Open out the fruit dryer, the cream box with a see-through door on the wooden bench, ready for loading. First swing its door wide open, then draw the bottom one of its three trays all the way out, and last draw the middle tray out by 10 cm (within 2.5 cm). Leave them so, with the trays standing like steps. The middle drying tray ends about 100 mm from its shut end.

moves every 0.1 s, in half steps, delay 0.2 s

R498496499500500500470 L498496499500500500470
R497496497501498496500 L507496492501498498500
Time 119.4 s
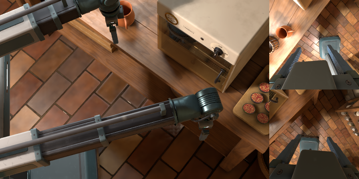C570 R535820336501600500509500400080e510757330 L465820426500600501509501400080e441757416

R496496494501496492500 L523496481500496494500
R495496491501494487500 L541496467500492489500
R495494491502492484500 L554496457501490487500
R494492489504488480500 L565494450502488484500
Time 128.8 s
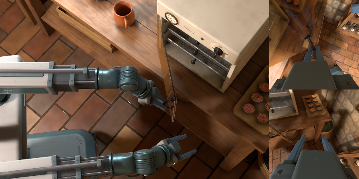C570 R528846326562570535549500413050e464801302 L505856364548586485471499404010e447801376

L436496509501540498500
L437496512501540498500
L437494514501538498500
L438494516501538498500
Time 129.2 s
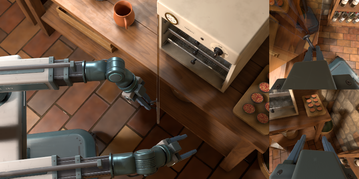C570 R528846326562570535549500413050e464801302 L492856365542586472445500416011e438801383

L439494519501538498500
L437494523501540498500
L437494524500540500500
L435494528501538498500
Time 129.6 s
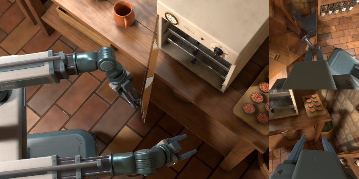C570 R528846326562570535549500413050e464801302 L479856368533586462424500435011e431801390

L434496532501538498500
L431494537501540498500
L431494544501540498500
L427496553501540498500
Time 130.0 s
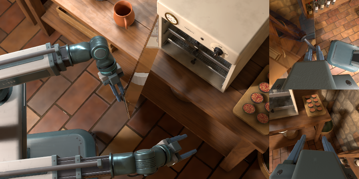C570 R528846326562570535549500413050e464801302 L465856375521586454409500458011e426801398

L426496561501538498500
L425496571501538498500
L426496578499536497500
L437494578498530499500
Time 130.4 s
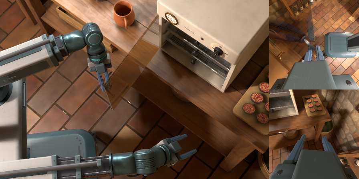C570 R528846326562570535549500413050e464801302 L450856386507586450401499486011e421801409

L451496569498526499500
L466496553501520498500
L479496537499512497500
L488496519499506497500
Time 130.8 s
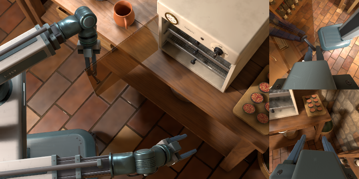C570 R528846326562570535549500413050e464801302 L438856402496586450400499507011e418801420

hold
L499496502
hold
R497496501 L499496502499500497519
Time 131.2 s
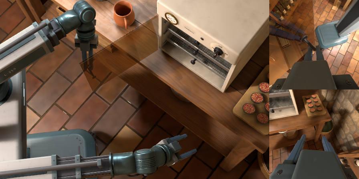C570 R528846326562570535549500413050e464801302 L436856405494586450401499511011e418801422

R496496520500498500500
R495498541500494500500
R496500565499492502500
R495502582499490502500
R496500597499486502500 L498498499
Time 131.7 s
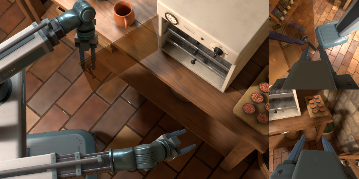C570 R528846335560571537552500415050e465801308 L436855405494586450401500511030e418801422

R494500607497484501500 L499498502
R493502609497486501500 L499498519
R493500611499486502500 L502498539
R493500611499484502500 L505498558
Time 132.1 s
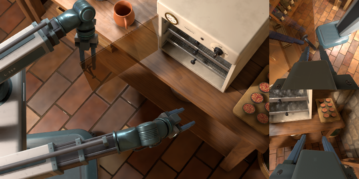C570 R528847357556572542561499420050e469801324 L436855407494586450401500511030e418801424

R494500612499484502500 L506498567
R493500609499486502500 L504498560
R494500607499486502500 L503498542500500500540
R494500597499486502500 L499498519500500500540
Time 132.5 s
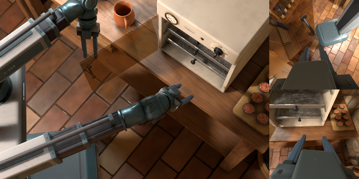C570 R527847381550573547569500427050e473801342 L438855420495586449401500511030e421801435

R495498584499488502500 L499498504502500501540
R495498562499492502500 L497498497502500501540
R495498541500494500500 L499496497500500500539
R496496520
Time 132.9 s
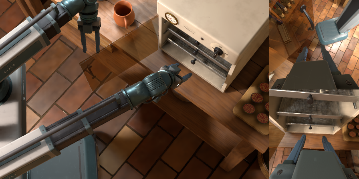C570 R527848399545574550574500433050e476801355 L438856423494586450401500511048e421801438

R498496506
hold
hold
hold
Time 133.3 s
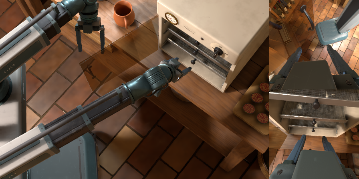C570 R527848403544574551576500435050e477801359 L438855423494586449401500511080e422801438

hold
hold
hold
R500496496 L498498495
R500496494
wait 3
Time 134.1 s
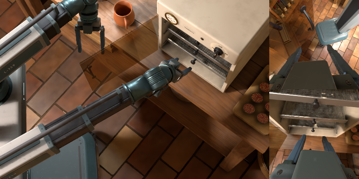C570 R527848402544574551576500435050e477801359 L438856422494586450401500511080e421801437

R496500499 L499500497
R496508499e500512500 L499508497e500512500
R498522499e502524501 L498522499e500524500
R499536497e502536501 L498536499e500536500
R499548497e504544501 L498548499e500544496
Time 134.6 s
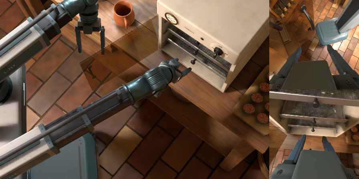C570 R527850402544574551576500435050e477804359 L438857422494586449401500511080e422804437

R499556497e507546505 L499556497e499546491
R498554499e507544505 L499554497e498544493
R496550499e503544503 L498552499e500544496
R496548499e500544500 L496550499e500544500
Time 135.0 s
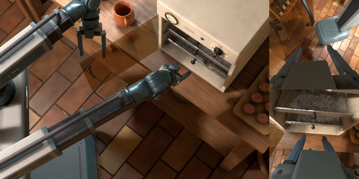C570 R527860402543575550576500435050e478814359 L438867422494587451401500511080e421814436

R498548499e502544501 L496550499e498544499
R498546499e502544501 L499548497e500544500
R499548497e502544501 L499550497e500544500
R499548497e503544499 L498550499e501544498
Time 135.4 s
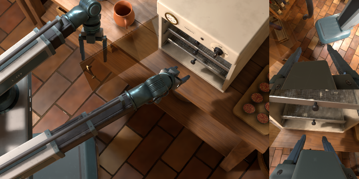C570 R527870402543575550576500435050e478824359 L438877422494587451401500511080e421824436

R499546497e501544498 L498548499e500544500
R498538499e498544495 L498538499e502544505
R498524499e497532497 L499526497e502532505
hold
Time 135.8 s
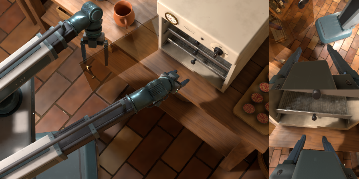C570 R527880402543575550576500435050e477834359 L438887422494587450401500511080e421834437

hold
hold
hold
R500498500500500500492
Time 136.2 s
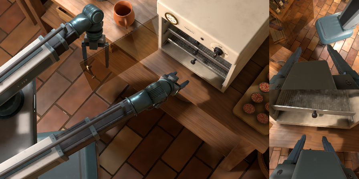C570 R527882402544574551576500435050e477835359 L438890422494586449401500511080e422835437

R511498515
R523496535500498500500
R534496550
R538496556500498500500
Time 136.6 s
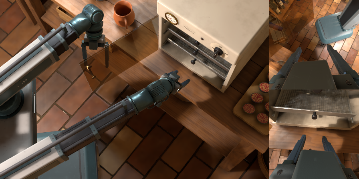C570 R530882406544574551576500435045e480835362 L438890422494586449401500511080e422835437

R536496551
R531496540
R523496529
R514494519
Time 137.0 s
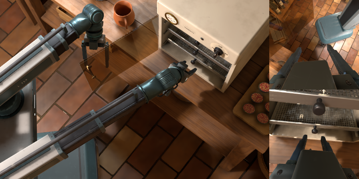C570 R538882417543574551577500436042e489835372 L438890422494586449401500511080e422835437

R505494509
hold
R498496499500500500460
R498496499500500500460
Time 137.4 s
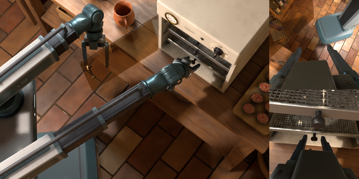C570 R540882420543574551576500436042e491835375 L438890422494586449401500511080e422835437

R499496497500500500460
hold
R499496497500500500474
hold
hold
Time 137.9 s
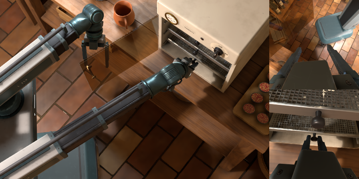C570 R540882420543574551577500436020e491835375 L438890422494586449401500511080e422835437

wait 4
R488496487
R477496471
R462496455
R454496443
R445496433
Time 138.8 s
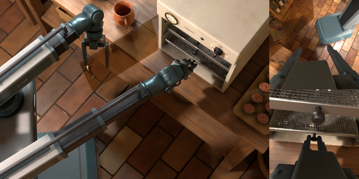C570 R537882416543574551577500436019e487835370 L438890422494586449401500511080e422835437

R439496426
R438496424
R438496424
R438496424
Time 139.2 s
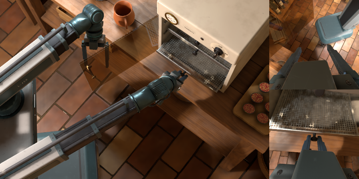C570 R525882402543574551577500436019e474835356 L438890422494586449401500511080e422835437

R439496426
R447496438500500500500
R459496452
R472496467
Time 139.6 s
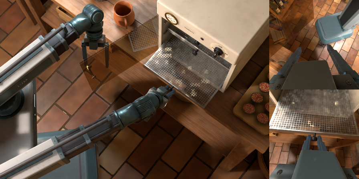C570 R513882387543574551577500436019e462835343 L438890422494586449401500511080e422835437

R482496480
R491496490
hold
L496496499
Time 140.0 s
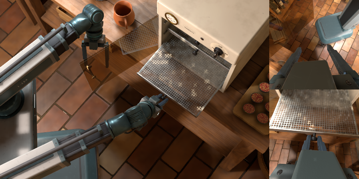C570 R508882381543574551577500436019e458835339 L438890422494586449401500511080e422835437

hold
R492496493500500500523
hold
hold
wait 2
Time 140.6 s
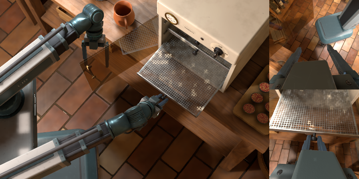C570 R507882381543574551577500436032e457835338 L438890423494586449401500511080e421835437

hold
R500496500
R498484499507500494500
R499468497515500489500
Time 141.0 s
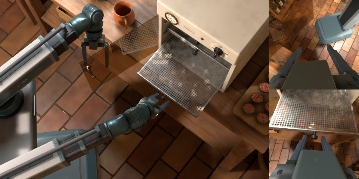C570 R507882380543574551577500436042e457835338 L438890422494586449401500511080e422835437

R498452499522500483500
R502440505528500479500
R514432519529500477500
R529430535529500477500
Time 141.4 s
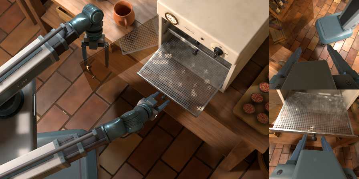C570 R507875381550563560577500436042e452835333 L438890423494586449401500511080e422835437

R546440557523500481500
R557454572517500485500
R565468581512500492500
R565478581509500495500
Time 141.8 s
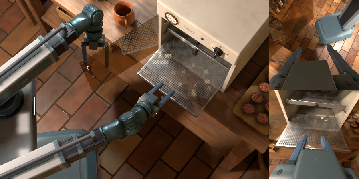C570 R515863390558543569577500436042e457835338 L438890423494586449401500511080e422835437

R565484581
R563490581503500497500
R556492571
R546494559
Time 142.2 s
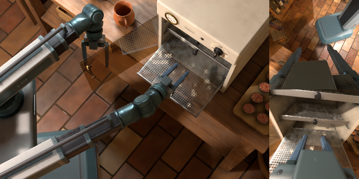C570 R530859407560537571577500436042e472835354 L438890423494586449401500511080e422835437

R531496540
R522496526
R510496513
hold
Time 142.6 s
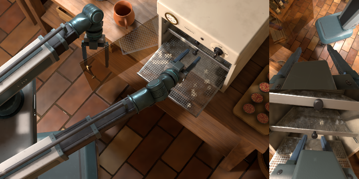C570 R540859419560537571577500436042e481835363 L438890423494586449401500511080e422835437

hold
R497496497500500500460
R497496497500500500460
R499496497500500500460
R498496499500500500463
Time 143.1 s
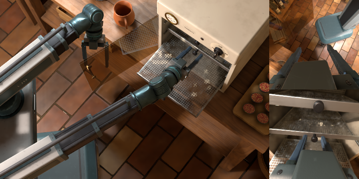C570 R540859420560537571577500436042e481835363 L438890423494586449401500511080e422835437

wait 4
R496496499
hold
hold
R486496486
R473496470
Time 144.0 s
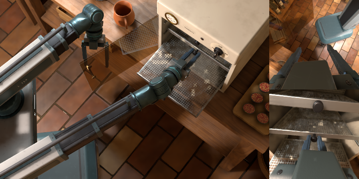C570 R541859420560537571576500436019e481835363 L438890423494586449401500511080e422835437

R458496449
R447496438
R445496433
R451496440
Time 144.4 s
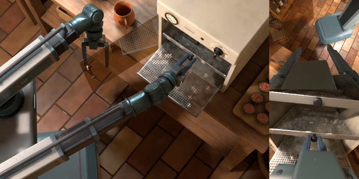C570 R533859411560537571577500436019e473835355 L438890423494586449401500511080e421835437

R462496455
R474496468
R485496483
hold
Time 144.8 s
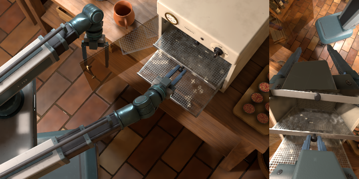C570 R525859401560537571577500436019e465835346 L438890423494586449401500511080e421835437

hold
R498496499500500500521
hold
hold
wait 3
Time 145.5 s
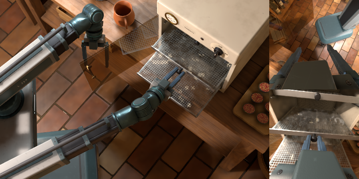C570 R524859400560537571577500436025e464835345 L438890423494586449401500511080e422835437

R495496496500500500540
R487496484
R477496471
R465496458
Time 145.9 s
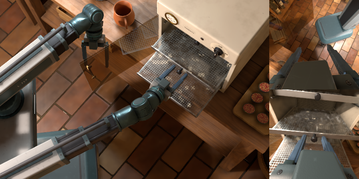C570 R524859400560537571577500436062e463835344 L438890423494586449401500511080e422835437

R458496449
R456496444
R459496447
R467498459
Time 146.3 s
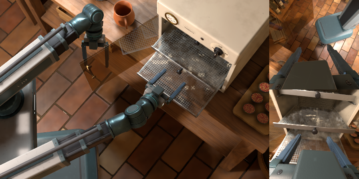C570 R516859391560537571577500436080e455835335 L438890423494586449401500511080e422835437

R477498471
R487498484
hold
hold
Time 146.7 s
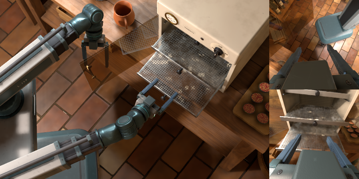C570 R510859383560537571577500436080e449835329 L438890423494586449401500511080e422835437

hold
R498496499
hold
hold
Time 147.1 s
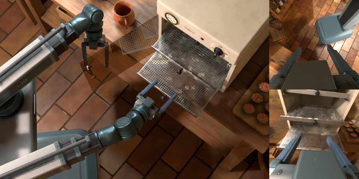C570 R510859383560537571577500436080e449835329 L438890423494586449401500511080e422835437

hold
hold
hold
hold
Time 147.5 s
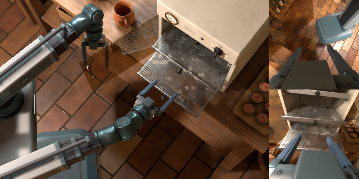C570 R510859383560537571577500436080e449835329 L438890423494586449401500511080e422835437

done
